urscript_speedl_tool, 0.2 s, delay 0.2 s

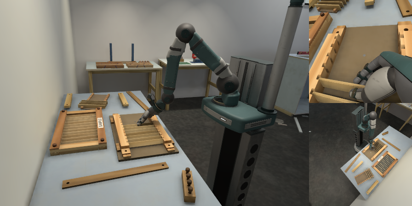R -66 580 1093, -61 61 -51, -19 51 84, 11, tips 15 33 125, 21 59 126, 5 58 124. Base. Camera 617, 2 37 93, 100 -5 0

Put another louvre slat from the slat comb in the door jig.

speedl(in_tool([0.103, -0.043, -0.093, -0.04, 0.01, 0.00]), a=5)
rq_move(218)
set_thumb([0.000, 0.000, 0.000])
set_index([-0.001, 0.014, -0.001])
set_middle([0.000, -0.008, 0.001])
set_base([0.000, 0.000, 0.00])
